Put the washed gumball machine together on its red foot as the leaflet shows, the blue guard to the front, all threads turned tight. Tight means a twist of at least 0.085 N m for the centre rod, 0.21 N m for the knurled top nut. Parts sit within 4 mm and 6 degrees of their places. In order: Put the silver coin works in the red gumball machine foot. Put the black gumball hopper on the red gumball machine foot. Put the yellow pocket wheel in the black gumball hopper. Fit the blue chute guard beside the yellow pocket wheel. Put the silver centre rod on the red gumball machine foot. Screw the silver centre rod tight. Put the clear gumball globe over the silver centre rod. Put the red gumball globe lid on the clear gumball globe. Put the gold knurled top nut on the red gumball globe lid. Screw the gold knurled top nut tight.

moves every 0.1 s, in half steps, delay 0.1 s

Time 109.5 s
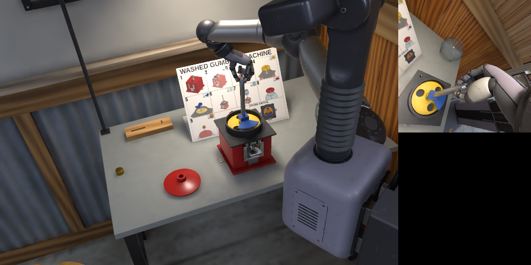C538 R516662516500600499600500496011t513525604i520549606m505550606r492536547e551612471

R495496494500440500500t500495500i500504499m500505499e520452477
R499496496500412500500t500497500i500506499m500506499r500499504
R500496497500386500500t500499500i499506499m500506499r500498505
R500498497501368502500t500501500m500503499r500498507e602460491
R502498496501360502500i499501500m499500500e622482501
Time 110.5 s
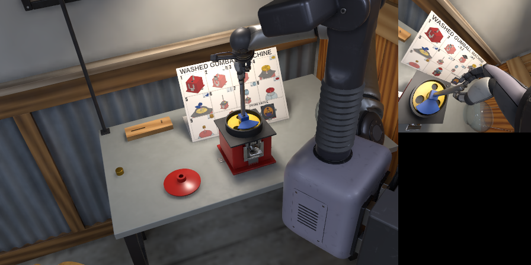C538 R516661516500600499502501600021t513522604i520556605m505556605r492534555e584603468

R499500496501358502500e595608514
R500500497501360502500e566608517
R502500499501362502500
R501498502501364502500
R500498500501364502500
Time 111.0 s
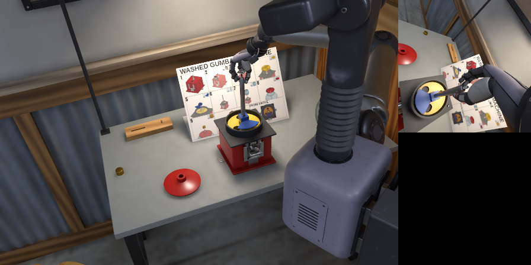C538 R516661515500600498416501555021t513522604i520556605m506556605r492534555e602622471

R500498500502362503500
R499498498502360503500
R499498498502358503500
R498496497501358504500
R496496498500356503500
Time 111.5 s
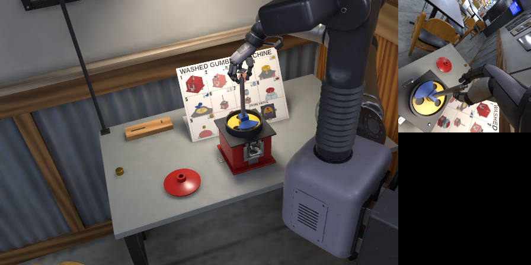C538 R517661516501600500409501459021t513522604i520556605m506556605r492534555e591622475

R496496498500360503500
R496498495500386503500
R498498494500422500500
R501500494500452500500
R503498498502468499500e449496489
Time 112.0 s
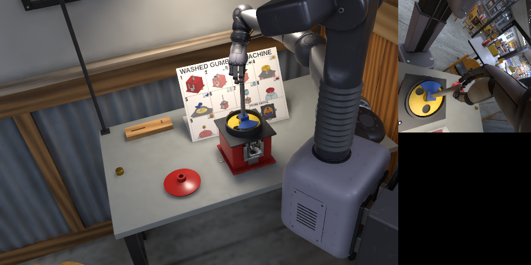C538 R516661516499600499469499405021t513522604i520556605m506556605r492534555e562623478

hold
hold
R500496497
hold
hold
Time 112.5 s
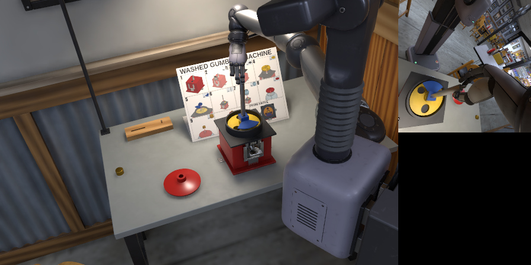C538 R516661516500600499479499402021t513522604i520556605m506556605r492534555e555623477

Rt500501500m500499500
R502498499502504499500t500504500i500497500m500495500
R503498498503508500500
R504498499503512500500t500504500i500496500m500495500
R503498498500526500500t500504500i500496500m500495500
R502498496500546500500t500499500i500496500m500495500
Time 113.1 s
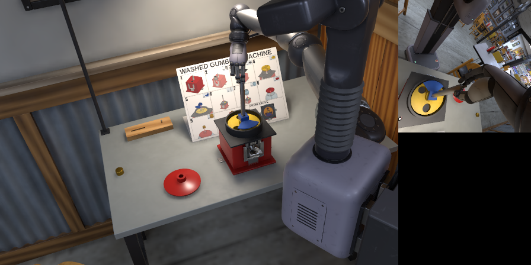C538 R516661516500600500475500403014t513525604i520553605m506551605r492534555e557622477

R500498497500582500500i500496500m499500500
R502498496500612500500i500496500m500501499
R503498498501634502500t500502500i500501500m500498499
R502498496501642502500t501507498i500499499m500494498r500500499
R498498497500646503500t501513497i499496498m499491497r500500498e629472457
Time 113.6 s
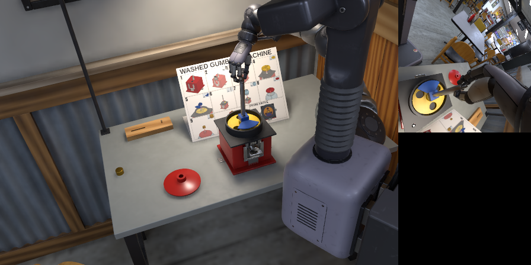C538 R517661516501600501426501433013t513525605i520549605m505552606r492534555e577616476

R496498495500646503500t501514496i499494498m499489496r500500497
R495498497501646504500t501512496
R495498497502642503500r500500498
R498498497500638503500r500500498
R499498498500632503500r500500498
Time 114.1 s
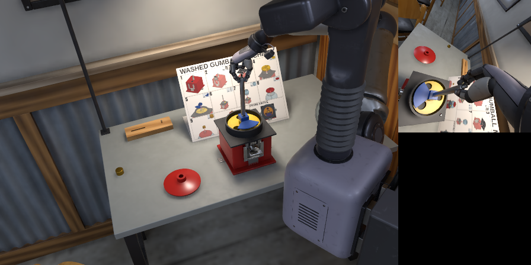C538 R516662516501600500405501531008t513529604i520548605m505550606r492534552e595605465

R499498498500630503500r500500498
R499498498501630502500
R499498498503634500500r500500498
R499498498502638499500
R499498498502642499500
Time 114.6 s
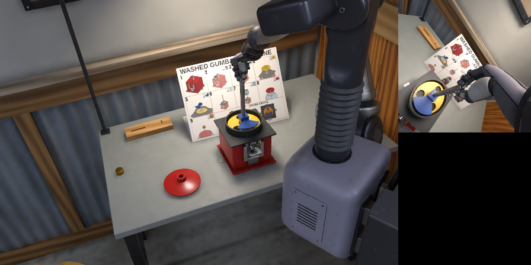C538 R516662516500600499470500596008t514529604i520549605m505551606r492534550e561579441

R499498498500644500500t499511496r500501499
R499498498501644502500e377574492
R498498497501644502500e418574531
R500498497500644500500
R502498496500644500500t498512496r500501499
